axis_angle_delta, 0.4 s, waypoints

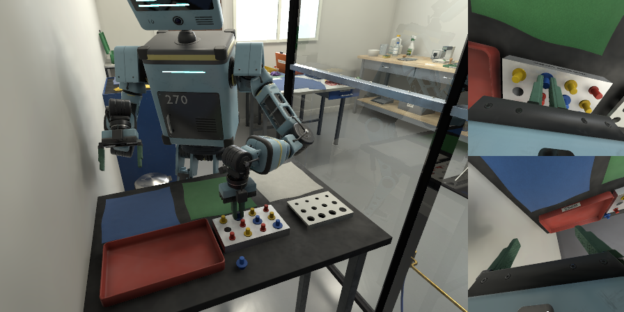R 432 -141 193, 63 22 -75, -34 94 -1, 110. L 446 258 45, -1 0 -100, -51 86 1, 13. Base. Camera 1164 374 629, -88 -15 -45, -17 99 -2

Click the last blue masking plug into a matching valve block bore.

right position: 0.0 0.0 0.0
left rotation: 0.17 -0.97 0.17 0.1; gripper: 2.4
